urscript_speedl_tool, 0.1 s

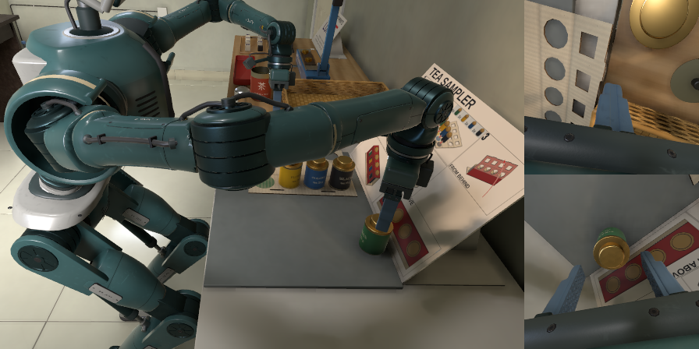R 245 414 472, 0 100 0, 41 1 91, 72. L 63 445 909, 0 97 -25, -2 25 97, 0. Base. Camera 519, 3 59 81, 100 -5 0

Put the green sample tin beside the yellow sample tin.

speedl(in_tool([0.002, 0.002, 0.036, 0.00, 0.00, 0.00]), a=5) # right
rq_move(88) # right
speedl(in_tool([0.000, 0.000, 0.000, 0.00, 0.00, 0.00]), a=5) # left
rq_move(254) # left
set_base([0.000, 0.000, 0.00])
